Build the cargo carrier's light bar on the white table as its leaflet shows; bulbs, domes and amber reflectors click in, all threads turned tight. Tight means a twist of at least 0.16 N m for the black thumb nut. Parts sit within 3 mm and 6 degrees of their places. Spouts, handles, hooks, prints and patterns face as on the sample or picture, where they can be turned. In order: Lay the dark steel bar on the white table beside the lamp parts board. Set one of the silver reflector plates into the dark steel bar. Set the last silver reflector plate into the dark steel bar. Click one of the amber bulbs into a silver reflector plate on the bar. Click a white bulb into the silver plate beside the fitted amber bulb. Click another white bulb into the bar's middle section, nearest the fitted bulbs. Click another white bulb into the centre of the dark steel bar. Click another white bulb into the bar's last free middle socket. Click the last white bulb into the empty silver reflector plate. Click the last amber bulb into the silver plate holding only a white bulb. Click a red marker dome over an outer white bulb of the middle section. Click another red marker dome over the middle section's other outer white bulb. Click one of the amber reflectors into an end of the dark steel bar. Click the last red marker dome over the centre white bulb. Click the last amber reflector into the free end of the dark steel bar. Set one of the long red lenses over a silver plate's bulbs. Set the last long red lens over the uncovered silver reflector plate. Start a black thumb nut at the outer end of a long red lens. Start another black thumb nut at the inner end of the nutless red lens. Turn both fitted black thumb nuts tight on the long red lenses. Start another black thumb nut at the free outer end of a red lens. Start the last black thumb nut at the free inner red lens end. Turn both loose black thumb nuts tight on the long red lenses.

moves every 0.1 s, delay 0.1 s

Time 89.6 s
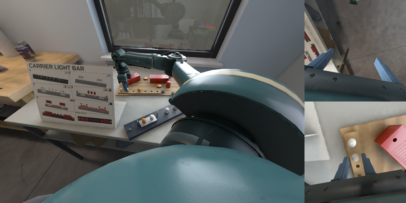C546 R454610385499600499497501600034e523552354 L374551255501600500438500422110e388506182 E448546

hold
hold
R500499500500500501479
hold
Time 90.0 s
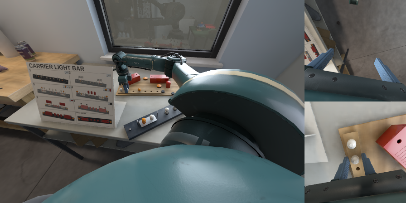C546 R454611385499600499497501600034e523553354 L374551255501600500438500422110e388506182 E448546

R500500500
hold
hold
hold
